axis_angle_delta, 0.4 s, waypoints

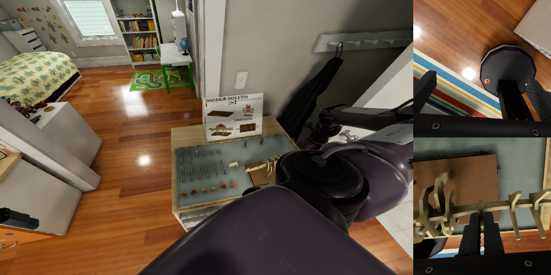R 107 -721 971, 0 0 -100, -50 -87 -1, 4. L 420 275 1220, 0 0 -100, 0 -100 0, 110. Base. Head -40 48. Camera 113 -53 1589, 51 -43 -75, -64 -77 0

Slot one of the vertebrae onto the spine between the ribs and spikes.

right position: 0.0 0.0 -1.3; rotation: -0.17 0.44 0.88 0.6; gripper: 0.0
left position: 0.0 0.0 0.0; rotation: -0.66 -0.75 0.00 0.1
base: 0.0 0.0 0.0
head: 0.1 0.0
